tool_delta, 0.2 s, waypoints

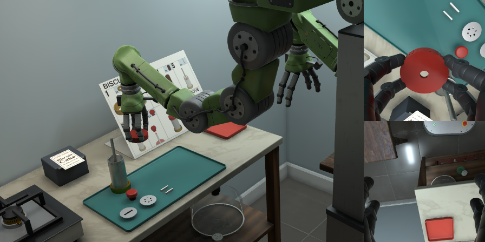R 315 727 1560, 0 100 0, -79 0 -62, 126, tips 18 -74 147, 18 74 147, -18 74 147, -18 -74 147. L -221 763 1455, -1 100 1, -13 0 -99, 46, tips 19 31 146, 18 -32 146, -18 -31 146, -18 31 146. Base. Camera 947, -5 45 89, 99 10 0

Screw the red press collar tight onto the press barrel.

R500500500500500500500 L475516465499501460485t499472490i500540483m500540482r500460483 B500500500
